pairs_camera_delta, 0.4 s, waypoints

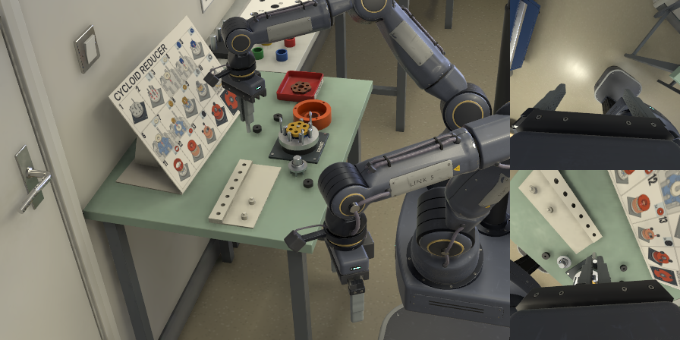R -20 -130 1881, 9 79 61, -67 -41 62, 8. L 159 206 1330, 9 79 61, -19 -59 79, 110. Base. Camera 1186, -9 -79 -61

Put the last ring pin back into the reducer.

R: position x=+86 y=-59 z=+51 rotation rx=-0.1 ry=+0.1 rz=-0.1 grip=-8 | L: position x=+0 y=-1 z=+0 | base forward=+0 left=+0 turn_left=+0.0
